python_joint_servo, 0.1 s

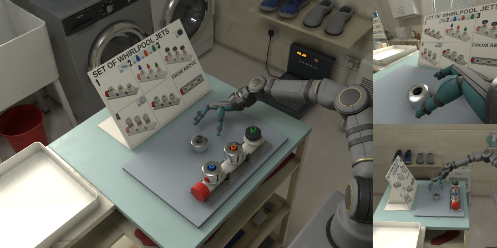R joints 59 72 60 74 4 41 -25, 607 -48 912, -6 75 -66, 100 8 0, 81, tips 13 -8 104, 18 83 106, 4 87 106. Torso joints 540. Base. Camera -15 642 1849, 51 -49 -70, -73 -68 -6
arm.servo_j([1.023, 1.256, 1.049, 1.287, 0.062, 0.711, -0.430])
arm.gripper.move(0.081)
arm.move_thumb(0.013, -0.008, 0.104)
arm.move_index(0.018, 0.083, 0.106)
arm.move_middle(0.004, 0.087, 0.106)
torso.move(0.540)
base.move(0.000, 0.000, 0.000)

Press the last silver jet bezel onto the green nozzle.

arm.servo_j([1.020, 1.267, 1.047, 1.328, 0.062, 0.663, -0.440])
arm.gripper.move(0.073)
arm.move_thumb(0.013, -0.003, 0.105)
arm.move_index(0.018, 0.082, 0.106)
arm.move_middle(0.004, 0.083, 0.106)
